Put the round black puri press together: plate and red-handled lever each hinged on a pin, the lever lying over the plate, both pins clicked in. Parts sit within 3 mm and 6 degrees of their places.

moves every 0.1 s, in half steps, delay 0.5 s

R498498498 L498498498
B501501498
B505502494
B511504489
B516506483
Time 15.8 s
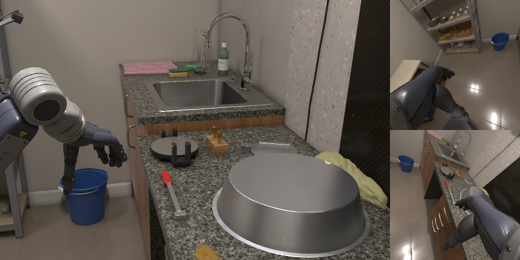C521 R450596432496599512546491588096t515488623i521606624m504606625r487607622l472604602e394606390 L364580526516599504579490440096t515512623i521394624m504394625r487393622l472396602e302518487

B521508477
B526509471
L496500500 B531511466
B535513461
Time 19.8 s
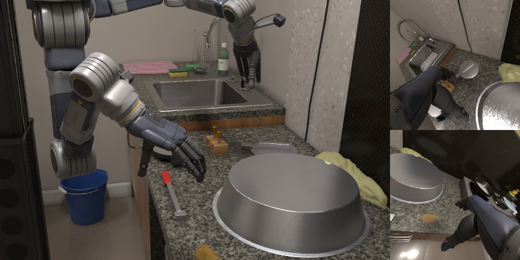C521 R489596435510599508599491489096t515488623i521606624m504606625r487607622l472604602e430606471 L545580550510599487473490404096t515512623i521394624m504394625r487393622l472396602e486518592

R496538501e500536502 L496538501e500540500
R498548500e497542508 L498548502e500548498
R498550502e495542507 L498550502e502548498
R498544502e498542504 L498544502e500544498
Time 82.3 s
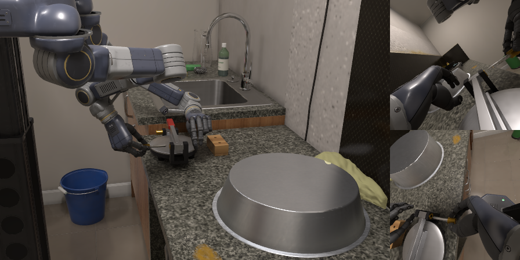C521 R463637558563562548516550415010t515534624i525558626m506560625r490543556l478542551e483563526 L505637568513572431487570570026t515474624i524432626m507432625r490460566l479461559e431589640

R502498500500506496500t505521492i496487495 L494498497t500496500m500505500
R502498502502504496500 L494500497t500496500i500507499m500505500
R506498501 L494500497t500496500i500507499m500505500
R510498499 L492498497t500497500i500506500m500505500
R512498499 L492498497t500497500i500504500m500505500
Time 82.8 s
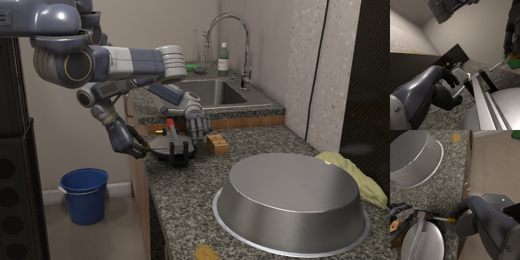C521 R463637558563562548516550415010t515534624i525558626m506560625r490543556l478542551e483563526 L505637568513572431487570570026t515473624i524433626m507433625r490460566l479461559e431589640

R514500500 L494500497t500496500i500505500m500505500
R522500503500502498500 L494500497t500496500i500505500m500505500
R532498506m500492497 L496500498t499496500i500504500m500505500
R537498507 L496502498t499496500m500505500
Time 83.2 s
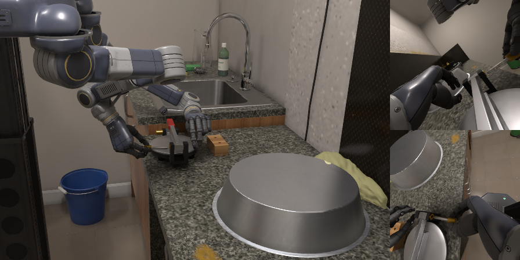C521 R464637559565560546514550415011t516533625i523559626m506559625r490543556l478542551e483563525 L504637567513572431487570570013t515468624i524442625m507439625r490460566l479461559e430589640

R535500506 L496502498t500496500m500503500
R534500506t505522492i499489496 L492502497t500496500
R530500506 L487502494t500498500
R522500505 L483504494502504500500t501494498i500503499m499503498r500500499
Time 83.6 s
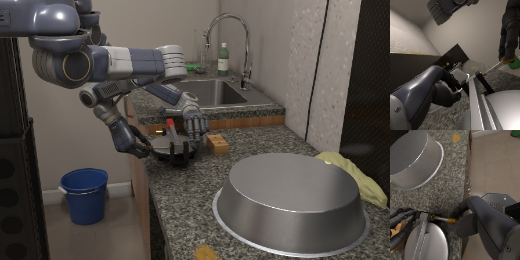C521 R466637559565561546514550415011t514533624i523558626m506559624r490543556l478542551e484563524 L502637567513572431487570570002t516464624i524448626m507446626r490460566l479461559e429589641

Rt505517495m499487495 Lt501487495i499506497m499506496r500500497l500500497
Lm499506496
Rt505514495m499485493 Lt500498499i500502499m500502499r500500497l501500497
Lm500501500r500500497l501500498
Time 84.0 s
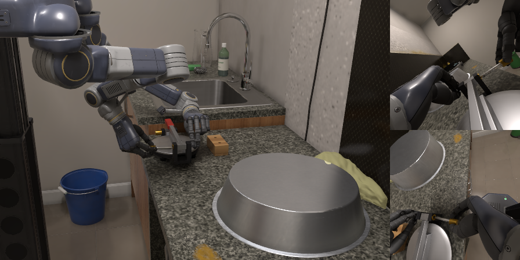C521 R470637560565561546514550415007t511534624i523552624m507561625r490543556l478542551e486562523 L503637568514572432486570570000t515460625i523450625m507449626r490460566l479461559e429589641

Ll500500498
R508498499 L491502495i500502500r499499498l500499499
R504498499e500494502 L495502495l500499499
R500496498500500498500e500494502 L499502496
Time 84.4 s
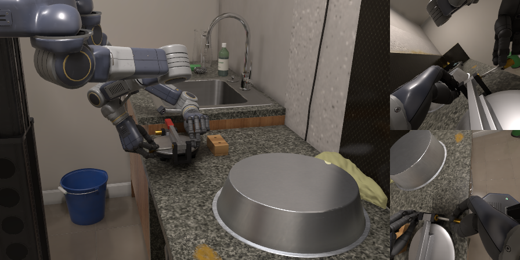C521 R470637560565561546514550415003t511538623i522547621m507564626r490543556l478542551e486562523 L503637568514572432486569571000t515458624i523450625m506451624r491460564l479461557e428588641

R499496496500496500500e502496498 L502502498
R499494494500492504500e507492493
R499492494497490506500 L500500498
R499492494497490506500 Ll500500501
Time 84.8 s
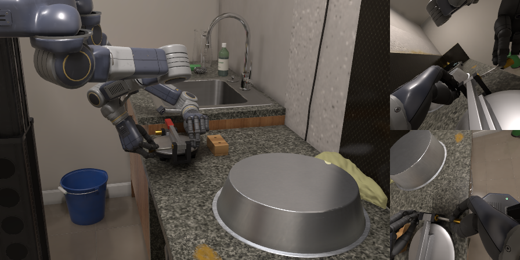C521 R470637560565561546514550415003t511537623i522547621m507563625r490543556l478542551e486562523 L503637568513572432486569571000t515459624i523450625m506450625r490459561l479460555e429588641

R499494494500490504500t501515495m499485493 L498498498
R499494496500492502500
R500496498500496502500
R498498498
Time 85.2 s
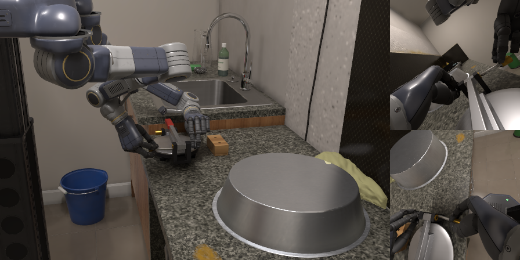C521 R470636560562562548517550415003t514537623i522547622m507563625r490543556l478542551e487560522 L503638568513572432487569571000t515459624i524450625m506450625r490459560l479460554e430589641

hold
hold
Rt500514495
hold
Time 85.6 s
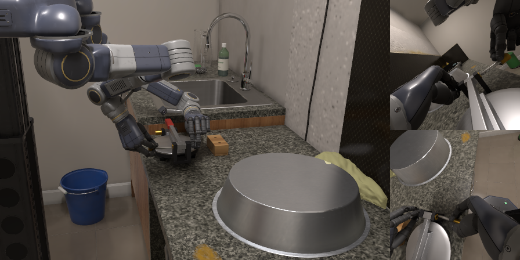C521 R470635559557564551521550416003t513537623i522547622m507563625r490543556l478542551e489558520 L503638568513572432487569571000t515459624i524450625m506450625r490459561l478459555e430589641

R499500496500496498500
R499500496500492496500
R497500496501490494500
R497500496503490494500
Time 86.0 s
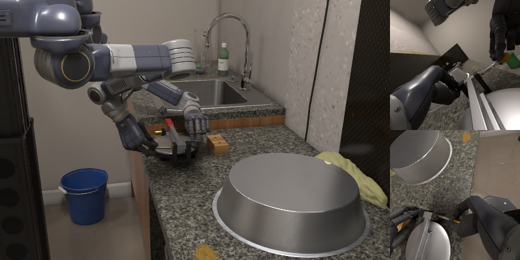C521 R470635559556564552520550416003t513537623i522547622m507563625r490543556l478542551e489558520 L503638568513572432487569571000t515459624i524450625m506450625r490459561l478459555e430589641

hold
R498500498500498498500
R500500498500498500500
R500500498t499514495m499484493
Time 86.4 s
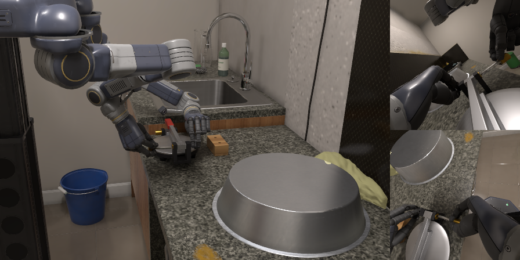C521 R470635559555563554526549417003t513537623i522547622m507563625r490543556l478542551e489558520 L503638568513572432487569571000t515459624i524450625m506450625r490459561l478459555e430589641

R502498498
R502498500
R504498500
R506500501
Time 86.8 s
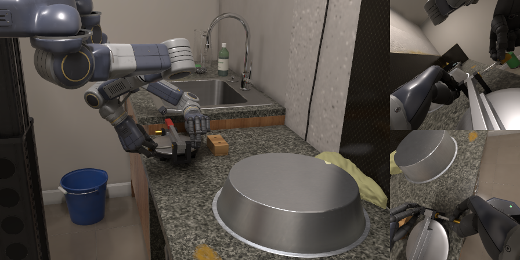C521 R470636559555562557529549418003t513537623i522547622m507563625r490543556l478542551e488558520 L503638568513572432487569571000t515459624i524450625m506450625r490459561l478459555e430589641

R508498501
R510498501i500501501
R510498501t502513496
hold
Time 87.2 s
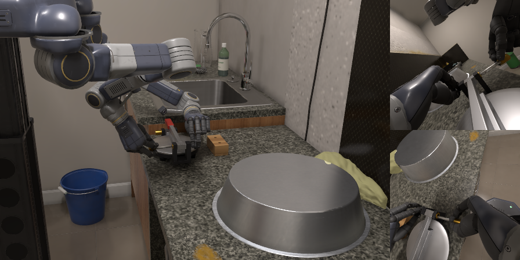C521 R470636559554562557529549418003t511537623i522546621m508563625r490543556l478542551e489558520 L503638568513572432487569571000t515459624i524450625m506450625r490459561l478459555e430589641

hold
R506498501
R502498500t503515495m498486494
R500498500
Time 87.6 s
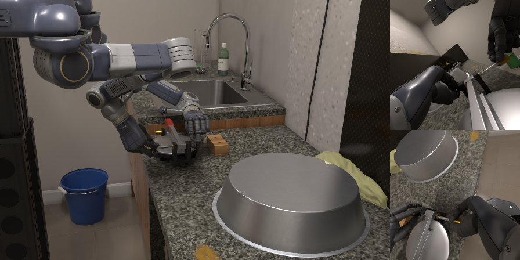C521 R471636559554562557529549418004t510536623i522547622m507563625r490543556l478542551e489557519 L503638568513572432487569571000t515459624i524450625m506450625r490459561l478459555e430589641

R500500500
hold
R498498498
hold
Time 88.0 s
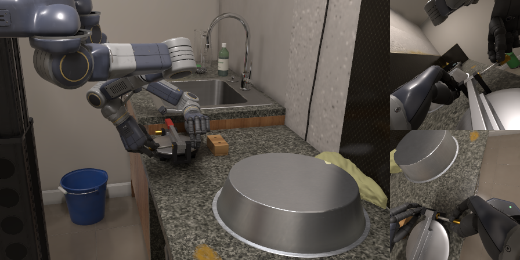C521 R471636559554562557529549418004t510535624i522547622m507562625r490543556l478542551e489557519 L503638568513572432487569571000t515459624i524450625m506450625r490459561l478459555e430589641

hold
R500500498
hold
hold
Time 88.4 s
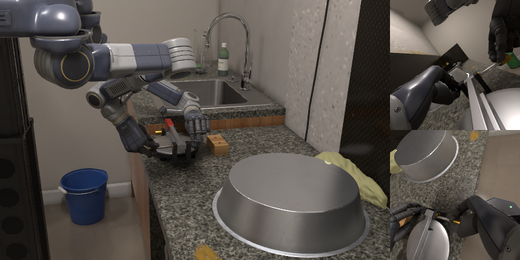C521 R470636559554562557529549418004t511535624i522547622m506562625r490543556l478542551e489558520 L503638568513572432487569571000t515459624i524450625m506450625r490459561l478459555e430589641

hold
R498498500
R496498500
hold
Ri500499499m500485493
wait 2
R500498498t500516495
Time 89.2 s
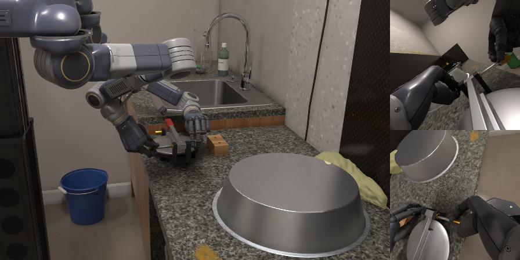C521 R470635559554562557529549418004t511535624i522547622m506562625r490543556l478542551e489558520 L503638568513572432487569571000t515459624i524450625m506450625r490459561l478459555e430589641

R502498498
hold
R502500500
hold
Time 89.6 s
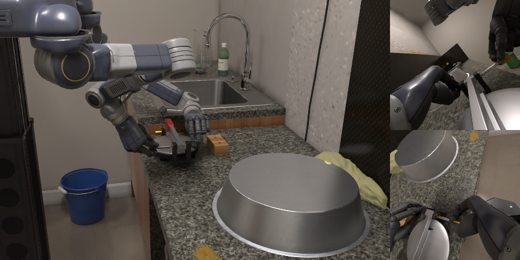C521 R470635559554562557529549418004t512535624i522547622m507562625r490543556l478542551e489558520 L503638568513572432487569571000t515459624i524450625m506450625r490459561l478459555e430589641

hold
hold
R500498498
R497498496t502516495i500501501m498485493
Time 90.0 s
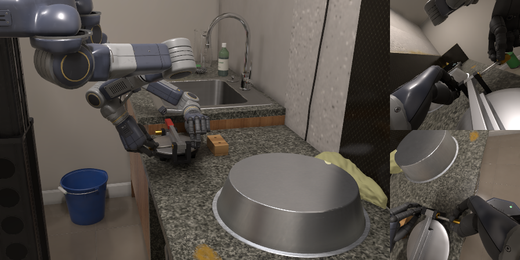C521 R470635559554562557529549418004t511535624i522547622m507562625r490543556l478542551e489558520 L503638568513572432487569571000t515459624i524450625m506450625r490459561l478459555e430589641

R497500496
R497502494
R497502492
hold
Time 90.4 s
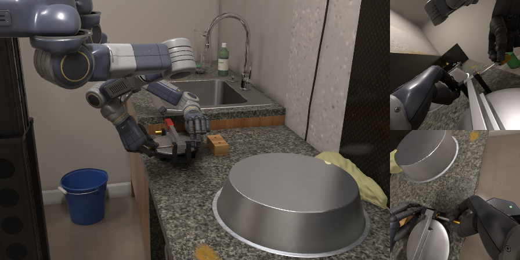C521 R470636559554562557529549418004t511535624i522547621m507562625r490543556l478542551e489558520 L503638568513572432487569571000t515459624i524450625m506450625r490459561l478459555e430589641

hold
hold
R498496498
R498494498
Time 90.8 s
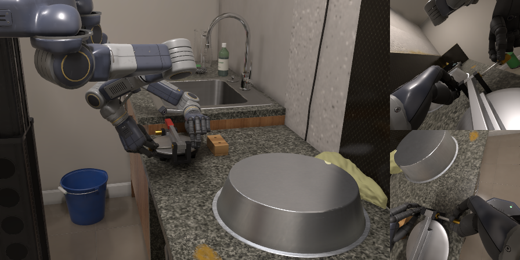C521 R470636558554562557529550418004t511535624i522548622m507562625r490543556l478542551e489558520 L503638568513572432487569571000t515459624i524450625m506450625r490459561l478459555e430589641

R500494498
hold
R498496498
Rt500515494i500499499
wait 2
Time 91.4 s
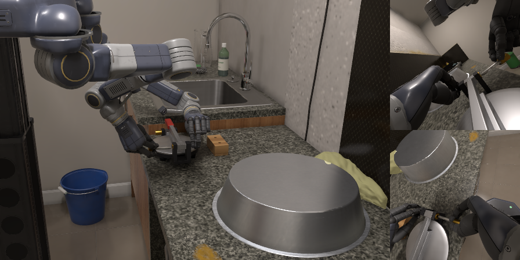C521 R470635558554562557529549418004t511536624i522548622m507562625r490543556l478542551e489558519 L503638568513572432487569571000t515459624i524450625m506450625r490459561l478459555e430589641

R498500498
R500502498
hold
R502500498i500501501m499484492
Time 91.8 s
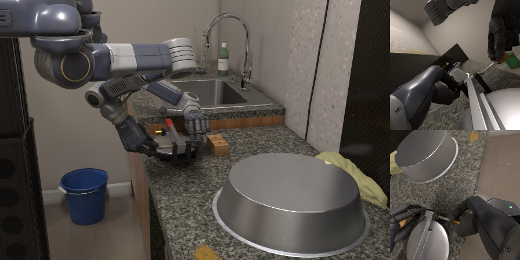C521 R470635558554562557529549418004t511535624i522547622m507562625r490543556l478542551e489557519 L503638568513572432487569571000t515459624i524450625m506450625r490459561l478459555e430589641

R504500499
R506500499
hold
hold
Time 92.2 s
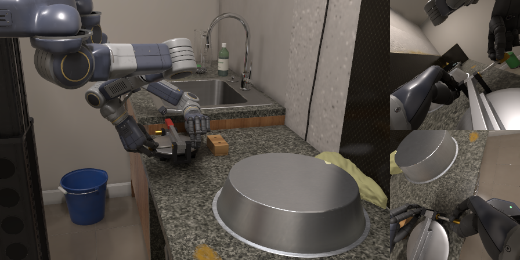C521 R470635558554562557529549418004t511535624i522547622m507562625r490543556l478542551e489558519 L503638568513572432487569571000t515459624i524450625m506450625r490459561l478459555e430589641

hold
R500500500500502498500
R502500502500506496500
R506500503500506496500
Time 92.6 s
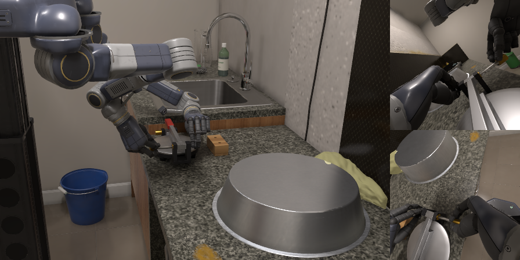C521 R472635558554562557529550418004t511535624i522548622m507562625r490543556l478542551e490557519 L503638568513572432487569571000t515459624i524450625m506450625r490459561l478459555e430589641

R508500503500504498500
R510500501
R510500501e502492498
R512498501
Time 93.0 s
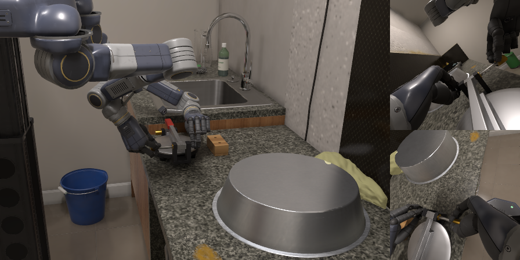C521 R472636559556561556528549418004t511535624i522548622m507562625r490543556l478542551e489558519 L503638568513572432487569571000t515459624i524450625m506450625r490459561l478459555e430589641

R512498501
R510498501
R508498501
R506498499
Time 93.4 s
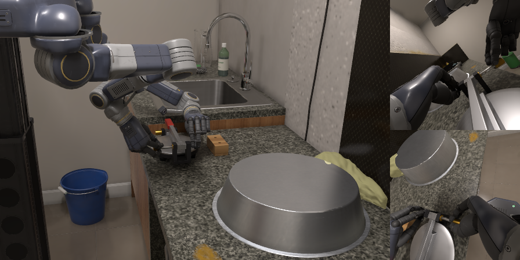C521 R475636560558561555527549417004t511535624i522548622m507562625r490543556l478542551e489557519 L503638568513572432487569571000t515459624i524450625m506450625r490459561l478459555e430589641

hold
Rt501516495i500499500
hold
Rt500512497m499488495
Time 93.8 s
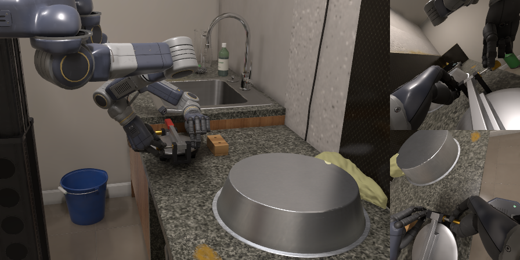C521 R477636560558561555527549417005t511535624i522548622m507561624r490543556l478542551e490556518 L503638568513572432487569571000t515459624i524450625m506450625r490459561l478459555e430589641

Rt500504499i500501500m500496499
R498500498t500499500m500501500
Rt500498500i500503500m500502500
Rt500497499i500504500m500503499
Rt500496499i500505500m500504499
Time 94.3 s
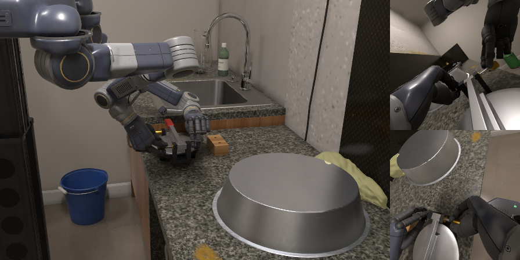C521 R477636560558561555527549417004t511535624i522547623m507561624r490543556l478542551e490556518 L503638568513572432487569571000t515459624i524450625m506450625r490459561l478459555e430589641

Rt502493500i501514502m500507500r500498504l501498502
Rt503494501i501515503m500504501l500499503
Rt503496501m499500501r500498506l500498506
Ri501506501l500499503
